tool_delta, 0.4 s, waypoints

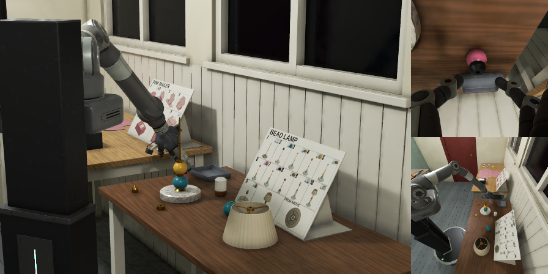R -96 665 2417, 41 84 35, -50 -11 86, 59, tips 0 -42 176, 30 125 157, 0 40 178, -30 125 157. Base. Camera 749, 0 23 97, 100 0 0

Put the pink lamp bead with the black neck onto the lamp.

R527493543500500500501t500500501i500500500m500500500r500500500 B500500500
